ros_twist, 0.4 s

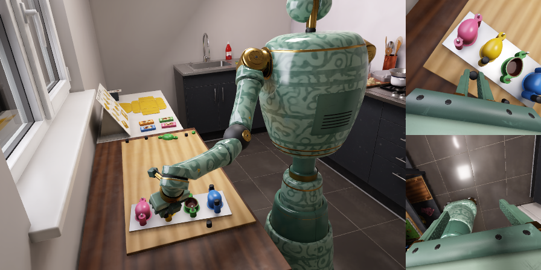R 434 -280 104, 0 0 -100, 0 -100 0, 110. L -222 658 98, 47 16 -87, 32 -95 0, 18. Base. Camera -986 705 695, 89 -22 -40, -27 -96 -6

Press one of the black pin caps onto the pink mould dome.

right_twist: {linear: {x: 0.000, y: 0.000, z: 0.000}, angular: {x: 0.00, y: 0.00, z: 0.00}}
right_gripper: {position: 0.110}
left_twist: {linear: {x: 0.128, y: 0.162, z: -0.016}, angular: {x: 0.01, y: 0.01, z: 0.22}}
left_gripper: {position: 0.007}
cmd_vel: {linear: {x: 0.000, y: 0.000}, angular: {z: 0.000}}
